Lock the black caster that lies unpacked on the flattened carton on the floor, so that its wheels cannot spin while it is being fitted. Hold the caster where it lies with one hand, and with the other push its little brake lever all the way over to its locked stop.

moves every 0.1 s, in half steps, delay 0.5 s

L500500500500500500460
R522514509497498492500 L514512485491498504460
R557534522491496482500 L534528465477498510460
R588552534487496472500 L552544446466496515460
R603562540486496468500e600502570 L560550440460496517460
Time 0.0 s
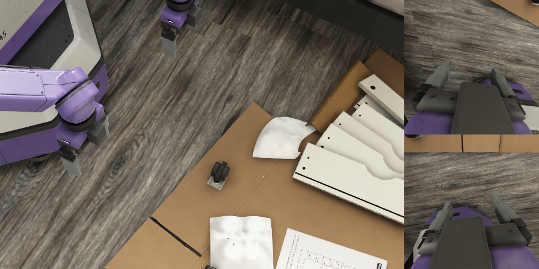C559 R447769401500600500453500412094e383667373 L494779484500600500453500411094e471668542

R607564542486494465500e604506585 L563552438458494517485
R607564542487494462500e601510604 L563552438456494518500
R607562542487494462500 L562550436456494518500
R607562542485494464500e592524646 L562550436458494517500
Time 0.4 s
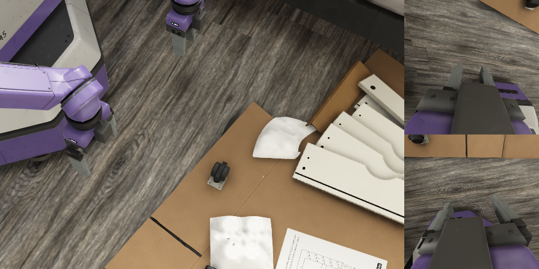C559 R456773404508600496455500411094e392666378 L498783479495599489455488412015e477674544

R606562541486492465500e585546624 L562550436458494517500
R606564541486492465500e579572566 L562550436458494517500
R485492496502500506500e489492486 L503502500500500500500
R450466483506504515500e461464464
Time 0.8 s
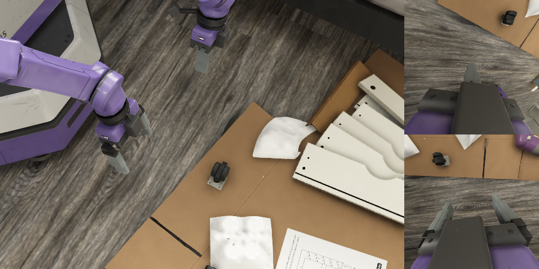C559 R472784410526596488457500410094e406667389 L508791468485594468460465416000e485688547

Re457456472
hold
hold
R530518500496500491460e520516530 L507518482492500503500
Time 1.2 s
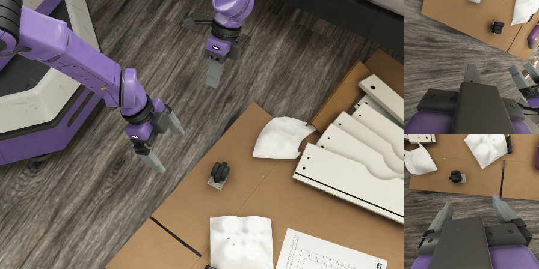C559 R490795416544588481460500408094e422675409 L513795463481588456463453420000e490700548

R560536503491498482460e541540534 L515534466485498506500
R584554509488496474460e559570508 L521554454478498511500
R490498500501500504472e492492496 L502506499498500501500
hold
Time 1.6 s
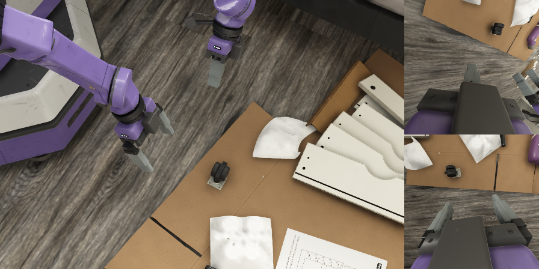C559 R482789413537591484459501409094e417670405 L514795463481588456463453420000e490700548

hold
L500508500
hold
R500502500 L500508500
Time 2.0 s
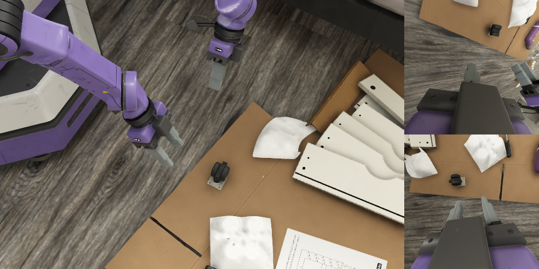C559 R492795414546586480460500408031e423676409 L514796461481587455463451421000e491702547

hold
hold
L500508500
hold
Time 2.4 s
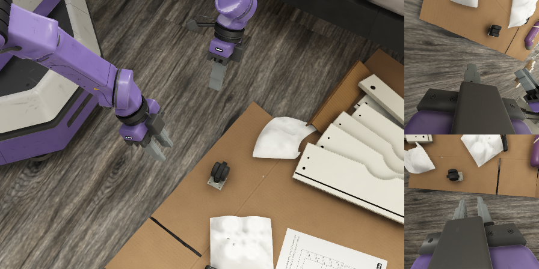C559 R485791413541590483459501409028e419672408 L515795461481587455463451421000e491702547

hold
L500508500
Le499494496
hold
R502502499 Le498486491
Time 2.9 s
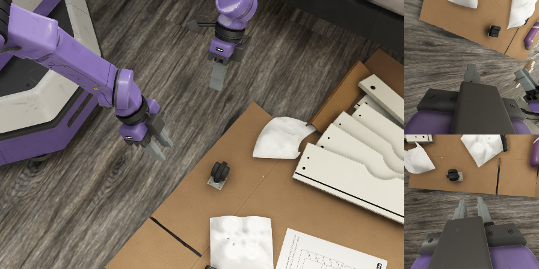C559 R485791413541590483459501409028e419672408 L515795461482587454463451421000e491702547

hold
L500498500
L498500501
hold
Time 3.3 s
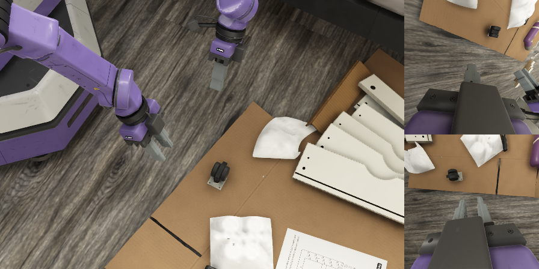C559 R485791413540590482459501409028e419672408 L515796460481587454463450421000e491702546

L500500500
Le498482481
L500500497e497464462
Le494452449
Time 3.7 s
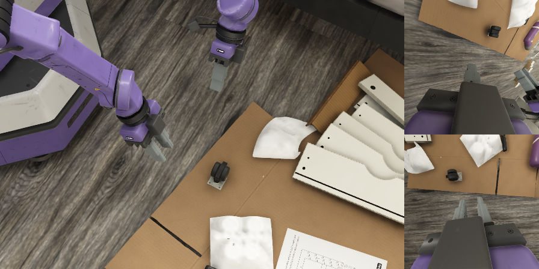C559 R485791413540590482459500409028e419672408 L515796460481587454464450421000e491700545

Le492454446
Le489456446
Le488460444
Le487464442
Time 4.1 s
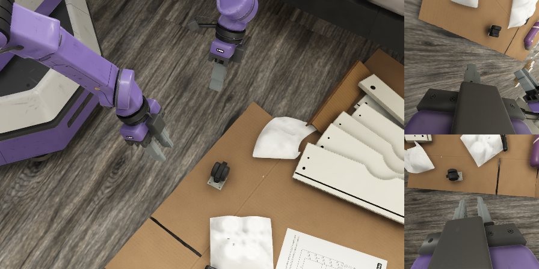C559 R485791413540590482459500409028e419672408 L515796461480587454464450421000e491700545

Le486468441
Le484472442
hold
hold
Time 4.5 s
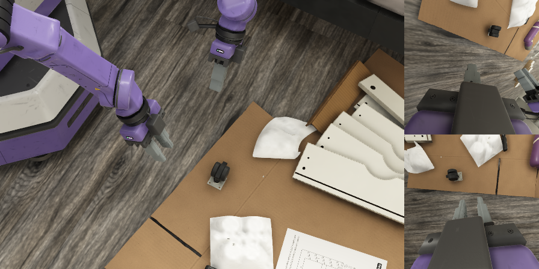C559 R485791413540590482459500409028e419672408 L515796460481587454464450421000e489690533

hold
L500500500
hold
hold
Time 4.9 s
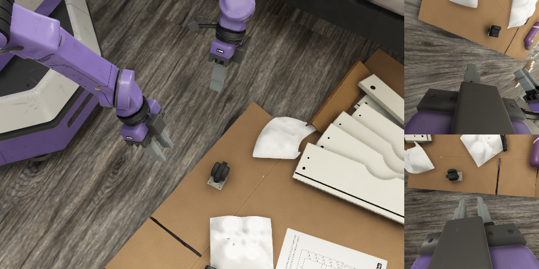C559 R485791413540590482459500409028e419672408 L515796460481587454463450421000e487685526

R521516512497500492500e519520508 L514516482489500506500
R545532524492498483500e538544504 L527530462477498510500
R564546532490496477500e551568492 L537544450468496514500
R570546533490496473500e552582476 L539544446466496515500
R572546529490496473500e549594466 L536544445466496515500
R568546524490498473500e544594475 L532544443465496514500
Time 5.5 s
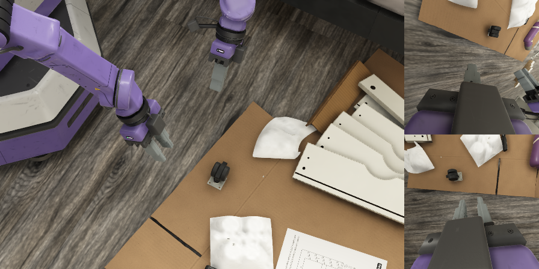C559 R486791413541589482459500409028e420673408 L516796459480586453464449422000e487686524

R565544514491498474500e537598472 L523542440464496515500
R557542510492498476500e528588481 L514540442465496514500
R538528501495498484500e518560487 L507528460477498510500
R518514501e508528497 L503514478488498504500
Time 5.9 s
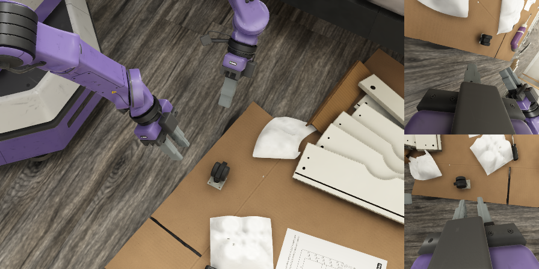C559 R498800418554581477461500408028e429686405 L522804450473573437471432433000e494704526

Re502508499
hold
hold
R527510490 L497514490
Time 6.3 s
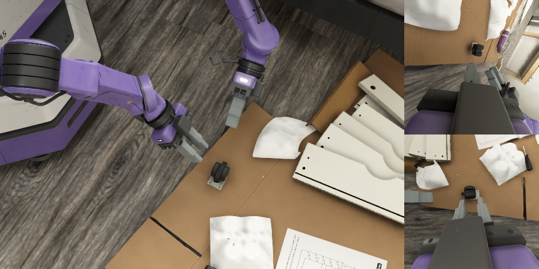C559 R507807420563573474462500408028e433698402 L525811441469559425478419446000e496719524

R551524482500498500500 L496530481
R560536477 L494542472
R551538482 L494542469
R536536488 L493540470
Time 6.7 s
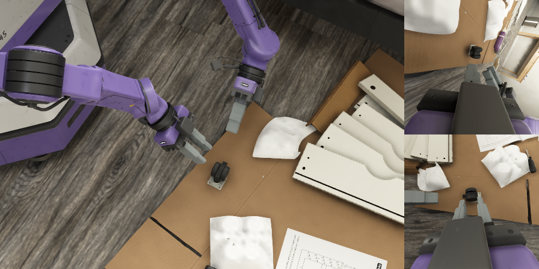C559 R509808420565571474462500407028e434702402 L525811439469556423479417448000e496724523

R522534493e505548494 L494540472500498500500
R511528494e500540483 L495536476
R503522498e498534481 L496530478
R496522501 L496520485
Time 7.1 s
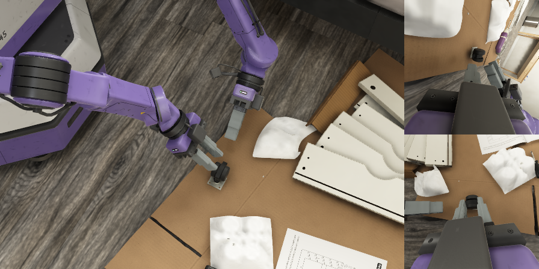C559 R518813417565571474463500407028e436709403 L524818435469556423479417448000e495730519

R492522503
R492520503500500500500
R492520503
hold
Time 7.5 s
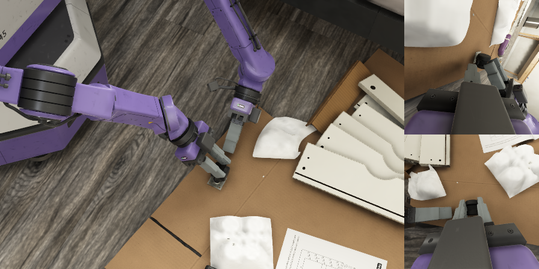C559 R521818416565571474463500407028e437715402 L523824431469556423480417448000e493736514

hold
hold
hold
L501504502
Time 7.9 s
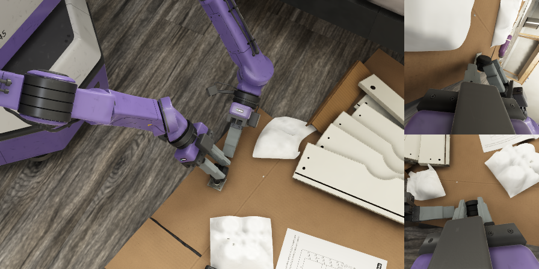C559 R520819416567570473463500407029e437718401 L523825430470556423479417448000e492738512

hold
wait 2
L494514485
L488522474
L486522468
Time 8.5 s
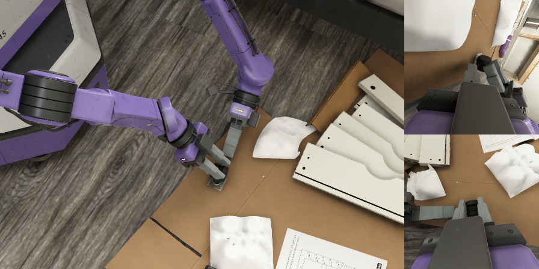C559 R520819416567569473463500407029e437718401 L523825430470556423479417448000e492738512

L491514474
L493508480
L495504486
L497500492
R494522502 L499498496
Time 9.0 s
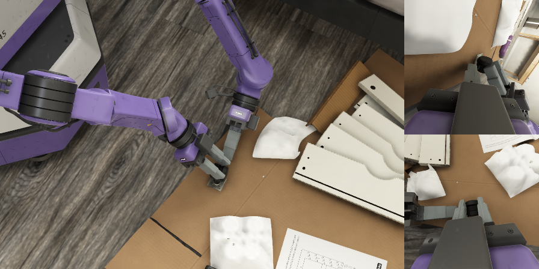C559 R520819416567569473463500407029e437718401 L522827427469556423479417448000e490742509

R494524502 L498494497
R494526502 L498490497
R494528502 L499486496
R494530502 L499480496
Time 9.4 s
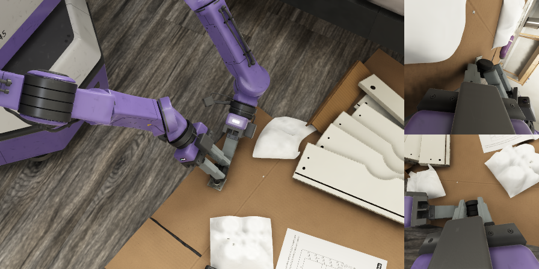C559 R520819416567569473463500407029e437718401 L521828424470556423479417448000e490743508

L498476494
L498474494
hold
L499486496
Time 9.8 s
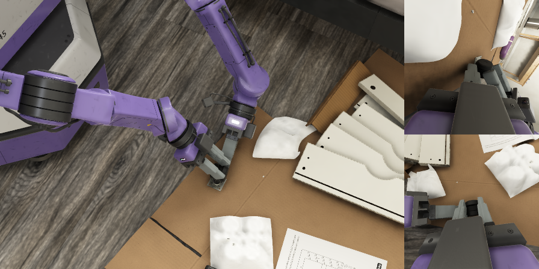C559 R520819416567569473463500407029e437718401 L520828424470557423479418447000e490741508

hold
hold
R494520502 L505494506
R496510501502500506503 L510498520
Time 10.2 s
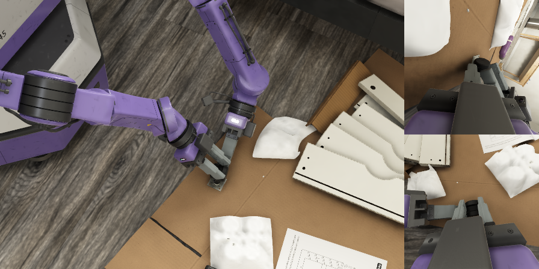C559 R520819416567569473463500407030e437718401 L520826423470557424479418447000e491739508

R493496500 L520480543
R493480500501500504520 L524456562497500500540
R490458503 L528434574498500501540
R485442506500500500540 L528422577498500501540
R471428512 L526416575500502500540
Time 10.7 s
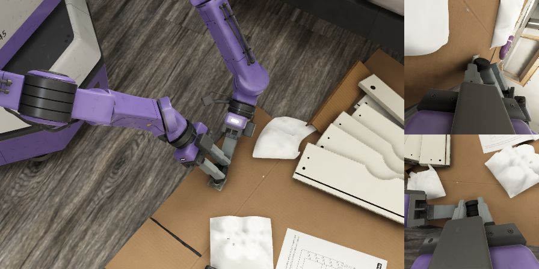C559 R520819416567569473463500407030e436718401 L520826424470557424479418447000e491739509

R462416516 L523422568500502500540
R453408518 L516446545500502500516
R452412519 L508474524
R466440511 L500494507501500502500
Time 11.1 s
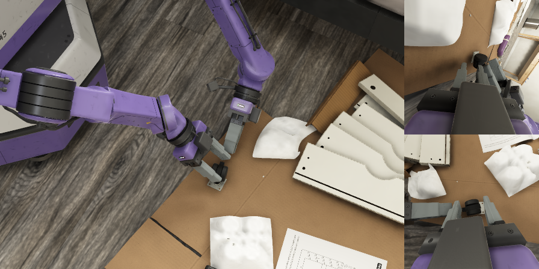C559 R519816416566571474463500407054e436714400 L524820432470556423479417448039e494733516

hold
R496494501
hold
hold
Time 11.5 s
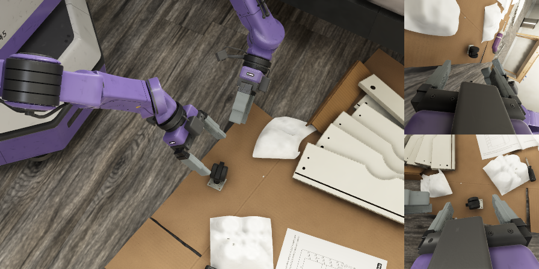C559 R512800419566571474463500407094e432697398 L529806445470556423479417448094e496720528

hold
hold
L502498499
hold
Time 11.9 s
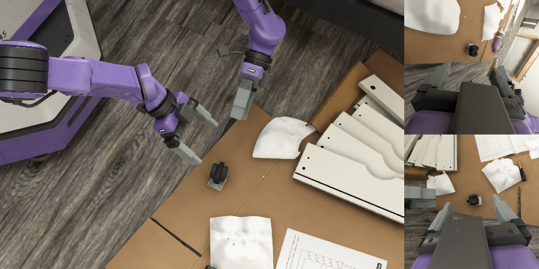C559 R509794420566571474463500407094e430693398 L529805445470556423480417448094e496720528

hold
L500500500
hold
hold
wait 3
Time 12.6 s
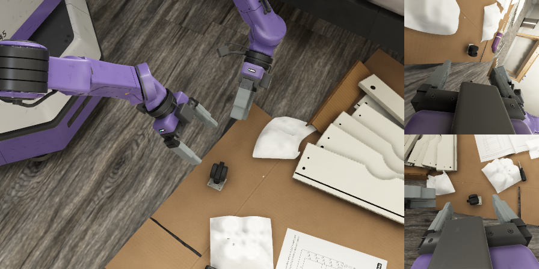C559 R509794420566571474463500407094e430693398 L529805445470556423480417448094e496720528

hold
hold
hold
hold
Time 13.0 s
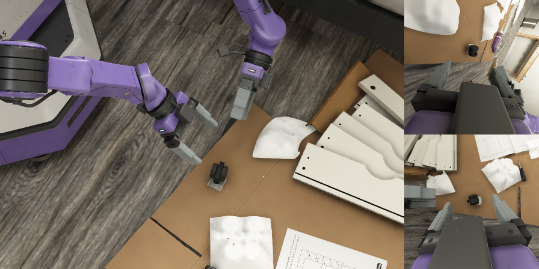C559 R509794420566571474463500407094e430693398 L529805445470556423480417448094e496720528

hold
hold
hold
hold
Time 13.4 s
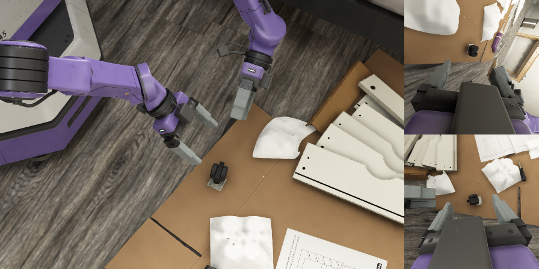C559 R509794420566571474463500407094e430693398 L529805445470556423480417448094e496720528

done
